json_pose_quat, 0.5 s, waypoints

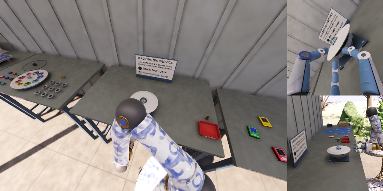R 315 300 95, 100 0 1, 1 -2 -100, 42, tips 0 -29 147, 25 15 147, -25 14 147. Base. Head 17 48. Camera 15 174 673, 64 19 -74, 29 -96 0
{"arm": {"position": [0.315, 0.300, 0.095], "rotation": [0.499, -0.503, 0.493, -0.505], "gripper": 0.042, "thumb": [0.000, -0.029, 0.147], "index": [0.025, 0.015, 0.147], "middle": [-0.025, 0.014, 0.147]}, "base": [0.000, 0.000, 0.000], "head": [0.289, 0.839]}

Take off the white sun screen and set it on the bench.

{"arm": {"position": [0.369, 0.311, 0.080], "rotation": [0.498, -0.503, 0.494, -0.505], "gripper": 0.023, "thumb": [0.000, -0.018, 0.147], "index": [0.017, 0.009, 0.147], "middle": [-0.016, 0.009, 0.147]}, "head": [0.287, 0.839]}
